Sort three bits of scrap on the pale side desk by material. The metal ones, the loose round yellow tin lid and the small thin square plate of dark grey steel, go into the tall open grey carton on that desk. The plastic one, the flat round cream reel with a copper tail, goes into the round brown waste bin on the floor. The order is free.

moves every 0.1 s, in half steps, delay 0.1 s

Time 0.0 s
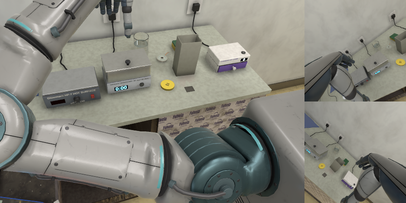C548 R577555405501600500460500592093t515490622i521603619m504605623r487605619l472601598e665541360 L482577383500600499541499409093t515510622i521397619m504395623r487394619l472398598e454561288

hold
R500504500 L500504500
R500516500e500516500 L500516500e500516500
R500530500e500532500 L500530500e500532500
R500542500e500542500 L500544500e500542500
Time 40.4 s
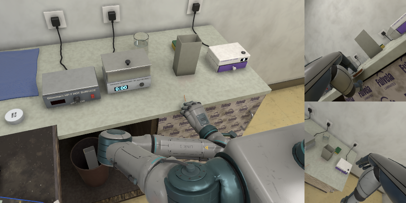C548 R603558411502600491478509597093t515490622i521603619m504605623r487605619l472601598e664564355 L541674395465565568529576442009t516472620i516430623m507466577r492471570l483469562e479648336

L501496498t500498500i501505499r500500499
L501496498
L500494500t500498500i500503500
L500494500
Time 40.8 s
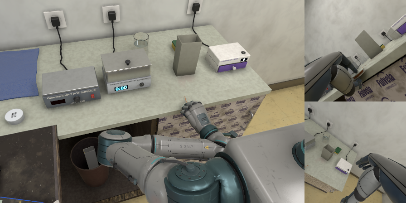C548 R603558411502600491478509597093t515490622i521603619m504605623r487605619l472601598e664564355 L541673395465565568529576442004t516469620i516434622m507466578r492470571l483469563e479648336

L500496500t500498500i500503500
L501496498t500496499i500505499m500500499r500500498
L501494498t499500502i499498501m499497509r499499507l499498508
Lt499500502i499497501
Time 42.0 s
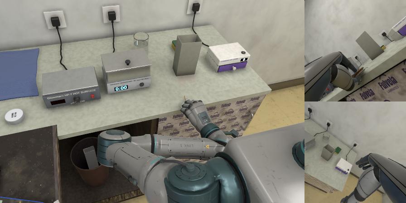C548 R603558411502600491478509597093t515490622i521603619m504605623r487605619l472601598e664564355 L542671394465565568529576442000t515461623i515430623m506463587r491468578l482467570e479648336

Lt500497498i500504499m500501499
Lt500497499i500503500m500501500
Lt500496499i501503500
Li500501500
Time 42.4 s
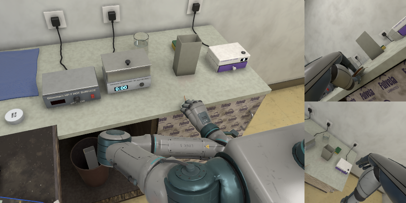C548 R603558411502600491478509597093t515490622i521603619m504605623r487605619l472601598e664564355 L542671394465565568529576442000t515459622i515433623m506463587r491468578l482467570e479648336

Li500504500
hold
hold
Li501504499
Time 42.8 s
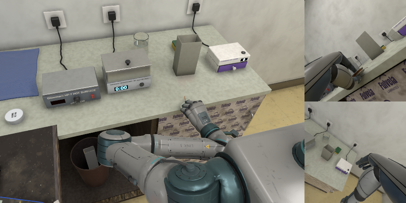C548 R603558411502600491478509597093t515490622i521603619m504605623r487605619l472601598e664564355 L542671394465565568529576442000t516459623i516436622m506463587r491468578l482467570e479648336

Li501505499
Lt499498499i500503499
Lt500494497i500498500m500501499
Lt501488495i501503500m500502496r500501496l501501498
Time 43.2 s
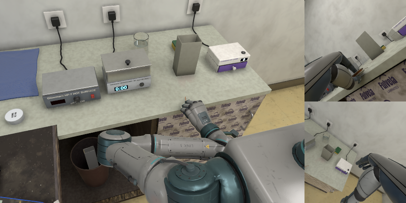C548 R603558411502600491478509597093t515490622i521603619m504605623r487605619l472601598e664564355 L542671394465565568529576442000t516460623i516439622m506463587r491468578l482467570e479648336

Lt501483493i501510498l501501496
Lt501486494m501502496r500501496l502501496
Lt501485494i502513496m501502496r500501496l502500496
L500486500t500483494i502513497m500502496r500501496l502500496
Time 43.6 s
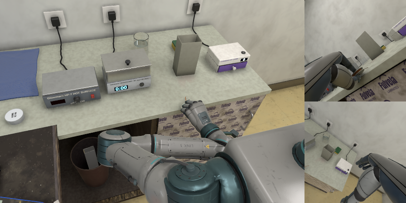C548 R603558411502600491478509597093t515490622i521603619m504605623r487605619l472601598e664564355 L542671394465565568529576442000t516457622i516440622m506464585r491469575l483469566e479648336

L499468502500502500500m500502496r500501496l501501496
L502452494501504498500m500502496r500501496l500501496
L508446486501506498500m500502496r500501496l500501496
L516464474496510498500t502482492i502511497m500502496r500501496
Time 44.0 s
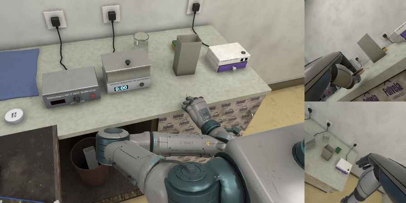C548 R603558411502600491478509597093t515490622i521603619m504605623r487605619l472601598e664564355 L542663394467565569529576442000t515457623i516441622m506464582r492471570l483469560e477645336

L521492466494512498500m501501496r500501496l500500498
L526524461490512498500m501501496r500500496
L524552460485510500500
L504572465480502502500m500501496r500500497l501499499
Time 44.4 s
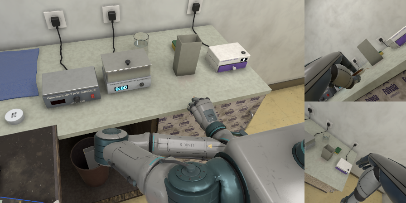C548 R603558411502600491478509597093t515490622i521603619m504605623r487605619l472601598e664564355 L547664386474570567524572435000t516457622i517441622m507464580r492471566l483470557e478648334

L480582472479492504500
L457584479478486506500m500501496r500500497
L440576487480482506500m500501496
L428570491482478505500
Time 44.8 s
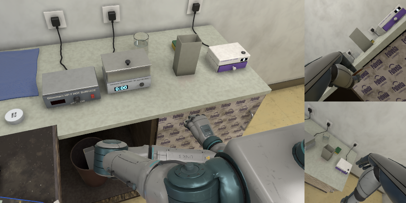C548 R603558411502600491478509597093t515490622i521603619m504605623r487605619l472601598e664564355 L543679380469577556526563427000t516457623i517441622m506464577r492472565l484469556e476652329

L420566494484476506500
L417560497485474509500m500501497l500500501
L413558499485474509500
L412554501485474509500
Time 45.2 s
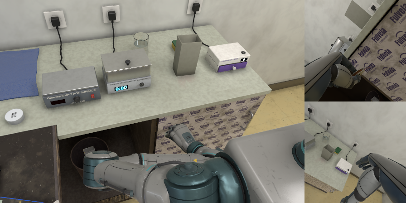C548 R603558411502600491478509597093t515490622i521603619m504605623r487605619l472601598e664564355 L525694378456581539536555425000t516457622i517441622m506465574r492471564l483469556e471653321

L411550503485472509500m501502498
L408548506485472509500t503487495i500507498
L409546509485472509500t504486494i501508498m501501498
L406546510484470511500t503487495i500506499m500501497
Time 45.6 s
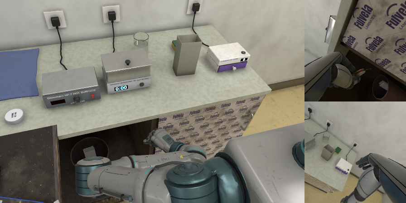C548 R603558411502600491478509597093t515490622i521603619m504605623r487605619l472601598e664564355 L505706378445581520548550428000t515457622i517441622m507466573r492471564l483469556e467651316

L412540512484472513500t503485494i501508498
L420534513484474511500t503484493i501510497
L435524513487478510500t503483493i501512497
L458514510491486507500i502512497
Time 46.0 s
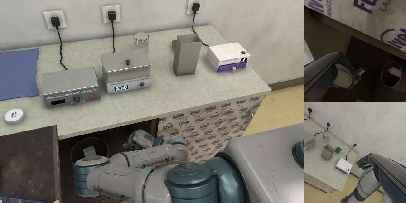C548 R603558411502600491478509597093t515490622i521603619m504605623r487605619l472601598e664564355 L485715379437577497559546434000t515457622i516440622m507466572r492471564l483469556e467651316

L475508507494492504500
L488504503t503487494i501507498
L497500501500498500500t502491496i500503499
Lm500501500r500499499l501500503
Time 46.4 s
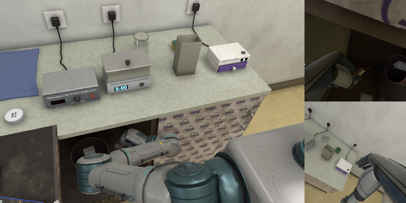C548 R603558411502600491478509597093t515490622i521603619m504605623r487605619l472601598e664564355 L478717381434574488562545436000t516457623i516440622m507466572r492471564l483469556e468651318

Lt502491497m500501501r500499500
Ll500500503
R500502500 L500504500
R500508500e500510500 L500510500e500508504
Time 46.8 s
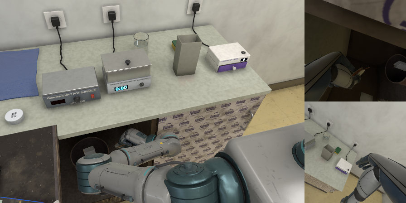C548 R603558411502600491478509597093t515490622i521603619m504605623r487605619l472601598e664564355 L478717381434575488563545436000t516457623i516439622m507467572r492471566l483469558e468651318

R500518500e498518499 L500516500e498516504
R500524500e498524499 L500522500e499524502
R500530500e500530500 L500530500m500500501r499500500l501500502e500532500
R500536500e500538500 L500538500e500538500
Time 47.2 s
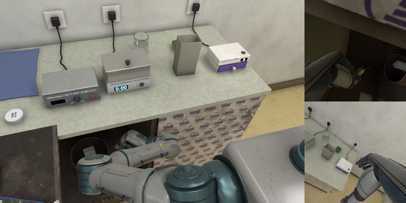C548 R603562411502600491478509597093t515490622i521603619m504605623r487605619l472601598e664567355 L478721381434574488563545436000t516457623i516439622m507467572r492471566l483469558e468654319

R500544500e500542500 L500544500e502542501
R500550500e504546502 L500548500e504544502
R500548500e504544502 L500548500e504542502
R500546500e502542501 L500546500e503542503
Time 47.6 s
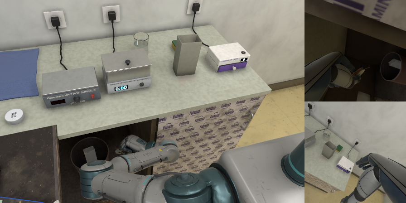C548 R603571411502600491478509597093t515490622i521603619m504605623r487605619l472601598e664576355 L478730381434574488563545436000t516457623i516439622m506466573r492471567l483469559e468663319

R500540500e500540500 L500540500e502540501
R500538500e500538500 L500538500e500540500
R500536500e498538499 L500536500e500538500
R502538501e498540499 L500538500e500540500
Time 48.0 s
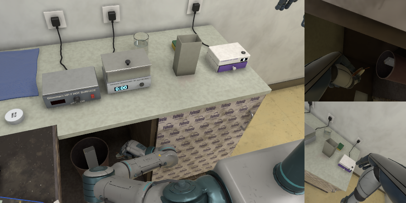C548 R603581411502600491478509597093t515490622i521603619m504605623r487605619l472601598e665586355 L478740381434574488563545436000t516457623i516439622m506466573r492471567l483469559e469672319

R500540500e500540500 L500540500e500540500
R500540500e500540500 L500540500e500540500
R500540500e500540500 L500540500e502540501
R500540500e500540500 L500540500e500540500
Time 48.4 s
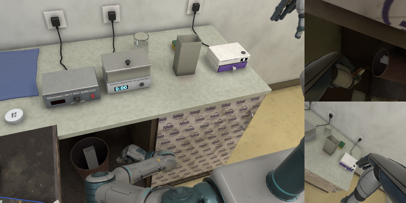C548 R603590411502600491478509597093t515490622i521603619m504605623r487605619l472601598e665594355 L478749381434574488563545436000t516457623i516439622m506466573r492471567l483469559e469681319

R500538500e498540499 L500538500e500540500
R500540500e500540500 L500540500e500542500
R500542500e500542500 L500542500e500542500
R500544500e500542500 L500544500e502542501
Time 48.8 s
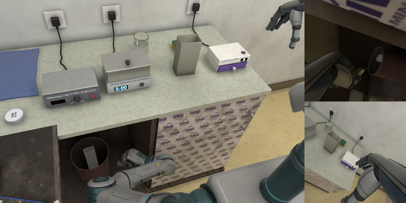C548 R603600411502600491478509597093t515490622i521603619m504605623r487605619l472601598e665606355 L478759381434574488563545436000t516457623i516439622m506466573r492471567l483469559e469692319

R500542500e500542500 L500542500e500542500
R500538500e498540499 L500538500e500540500
R500540500e500540500 L500540500e500540500
R500542500e500542500 L500542500e500542500
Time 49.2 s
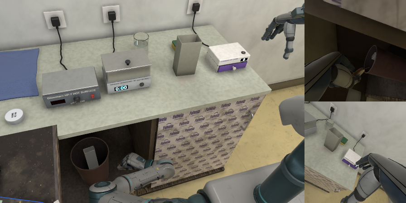C548 R603608411502600491478509597093t515490622i521603619m504605623r487605619l472601598e665613355 L478767381434574488563545436000t516457623i516439622m506466573r492471567l483469559e469699319

R500542500e500542500 L500540500e500542500
R500542500e500542500 L500542500e500542500
R500542500e500540500 L500542500e502542501
R500538500e498538499 L500538500e500540500
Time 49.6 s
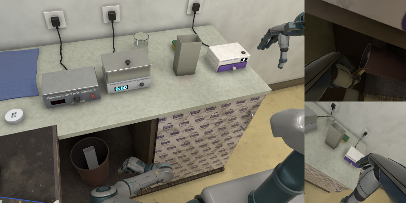C548 R603618411502600491478509597093t515490622i521603619m504605623r487605619l472601598e665624355 L478777381434574488563545436000t516457623i516439622m506466573r492471567l483469559e469711319

R500540500e500540500 L500540500e500540500
R500540500e500540500 L500540500e500540500
R500538500e500540500 L500540500e500540500
R500538500e500540500 L500540500e500540500
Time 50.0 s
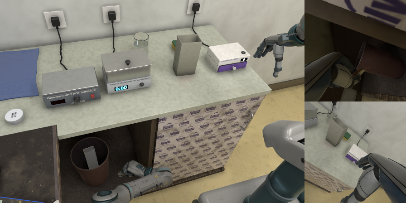C548 R603627411502600491478509597093t515490622i521603619m504605623r487605619l472601598e665633355 L478786381434574488563545436000t516457623i516439622m506466573r492471567l483469559e469719319

R500540500e500540500 L500538500e500540500
R500542500e500540500 L500540500e500540500
R500540500e500540500 L500540500e500540500
R500540500e500540500 L500540500e500540500
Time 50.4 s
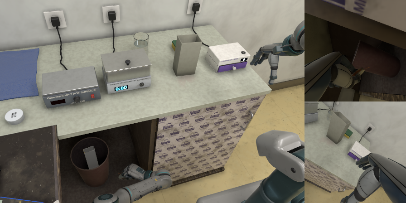C548 R603636411502600491478509597093t515490622i521603619m504605623r487605619l472601598e665642355 L478795381434574488563545436000t516457623i516439622m506466573r492471567l483469559e469728319

R500536500e498538499 L500536500e498538499
R500530500e494536499 L500530500e496538498
R500522500e494528499 L500522500e497532497
R500516500e497518501 L500516500e499520497
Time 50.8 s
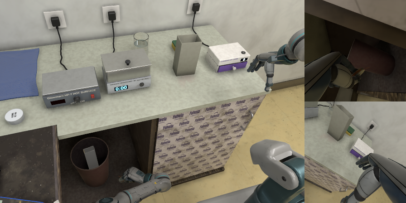C548 R603643411502600491478509597093t515490622i521603619m504605623r487605619l472601598e664649355 L478802381434574488563545436000t516457623i516439622m506466573r492471567l483469559e468736318

hold
hold
L498500499
L490490493
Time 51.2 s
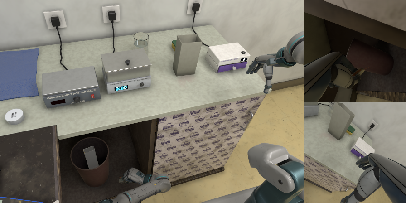C548 R603644411502600491478509597093t515490622i521603619m504605623r487605619l472601598e664650355 L478803381434575488563545436000t516457623i516439622m506466573r492471567l483469559e468737318

L477476488502498501500
L458456482504494500500
L442440479507492499500
L434432482507492499500
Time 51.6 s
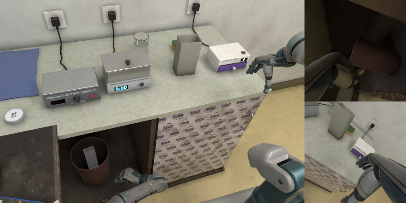C548 R603644411502600491478509597093t515490622i521603619m504605623r487605619l472601598e664650355 L471796378435575488564546439000t516457623i516439622m506466573r492471567l483469559e464733314

L430430489507492499500t502490496i501506499r500500498
L432430501507494499500t502488495i501507498m500501499r500500497l501500500
L430430511508494501500t501490496i500506499m500501498l501500499
L430436522508492501500t501492497i500504499m500501499l501500500
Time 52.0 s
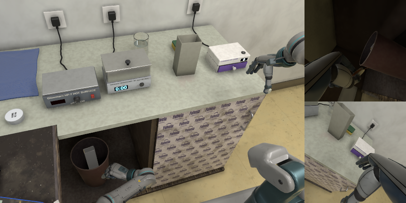C548 R603644411502600491478509597093t515490622i521603619m504605623r487605619l472601598e664650355 L456781377436576489568549445000t516457622i516439622m506467573r492471566l483469559e455721305

L428442534509492500500m500501500l501500501
L430454550509492500500m501500501r500500499l501500502e497486503
L433468560507492499500t501491497i501506499
L437492564506492496500
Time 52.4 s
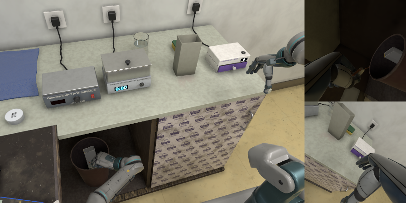C548 R603644411502600491478509597093t515490622i521603619m504605623r487605619l472601598e664650355 L440769385437577490571552453000t516457623i516439622m507467573r492471566l483469558e453714303

L442512564506494496500t501489496i501507499m500501500l501500501
L452538560505496493500t501487495i501508498m500501499r500500498l501500500
L461558555504496491500t501486494i501510498m500501498r500500497l500500499
L473566543501498492500t502485493i502511497
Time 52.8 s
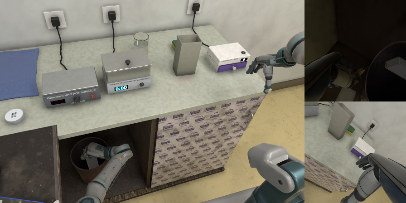C548 R603644411502600491478509597093t515490622i521603619m504605623r487605619l472601598e664650355 L428776400442581489577549459000t516456623i516439622m507467572r492471565l483469558e457716315

L483562530499500493500t502484492i502513496m500501498
L490548518501500494500t502484493l501500500e515522520
L497530507
L501514503i502512497
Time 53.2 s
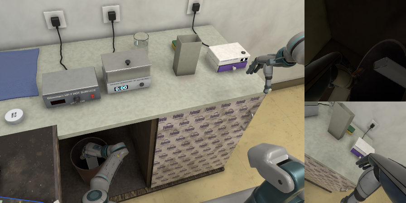C548 R603645411502600491478509597093t515490622i521603619m504605623r487605619l472601598e664650355 L425785405446583489579546460000t516456622i516440622m506467572r492471564l483469557e460719320

Lt502489495i501507498m501501498
L500502500t501493497i500504499
L500502500498500499500m500501500r499500500l501500502
Lm500501501
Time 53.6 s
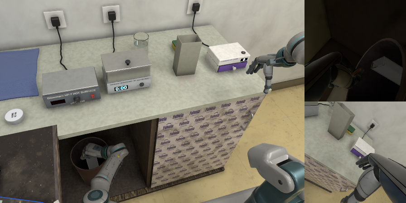C548 R603645411502600491478509597093t515490622i521603619m504605623r487605619l472601598e664650355 L425786405446583489579546459000t516456622i516439622m507467572r492471564l483469557e460720321

Lr499500501l501500503
Lt500494498i500503499m500500501l501500502
L500496500t500498500i500501500m501500500r500500499l501500500
L500494500t500501500i500499500m500500499l500500499
L500494500t500503499i500497500
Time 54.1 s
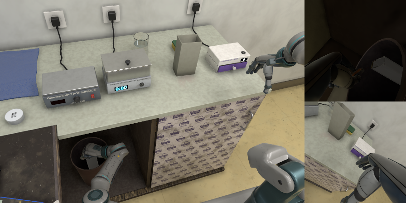C548 R603645411502600491478509597093t515490622i521603619m504605623r487605619l472601598e664650355 L425786405446583488579546459000t516457623i516439622m507467573r492471565l483470558e461720321

L500492500t500505499i500495500
L503480497502500501500t499525499i499480500m500500506r500499506l500500502
L508466492501500503500t499526500i499480500m500498506r500499507l500499509
L515452480502500505500t499519500i499487501m500498510r500499504l500499506
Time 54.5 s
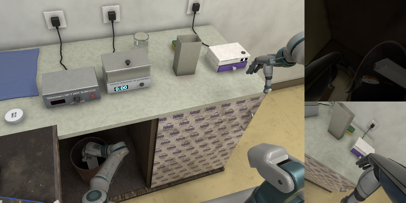C548 R603645411502600491478509597093t515490622i521603619m504605623r487605619l472601598e664650355 L426782404445583489579546459011t516472622i515425623m507467575r492471568l482470559e460719320

L526442470503500508500i500499500m500498507r499499507l500499507
L536446452503500508500m500499503r499499503l500499502
L544458438503502508500m500499503r499499503l500499502
L548474429504502511500m500499503r500499503l500499502e484498445
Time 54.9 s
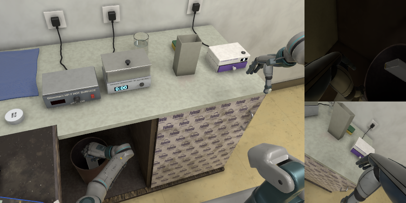C548 R603645411502600491478509597093t515490622i521603619m504605623r487605619l472601598e664650355 L432771396441580491576552460027t515485622i515420623m507465582r491469575l482468566e456715312

L551486422504502511500e489506445
L552496420505502509500m500499502l500499502e491502450
L549502423505502509500r500500501l500500503
L544508430503502508500
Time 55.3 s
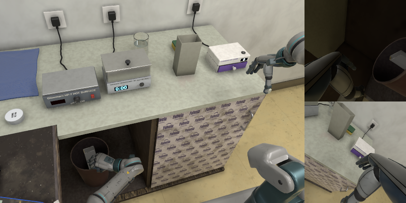C548 R603645411502600491478509597093t515490622i521603619m504605623r487605619l472601598e664650355 L444768378435576497570559461028t515485622i515420623m507464586r491469577l482467569e452714298

L535510443504502506500
L524508460
L515506476501500503500
L507504490499500502500
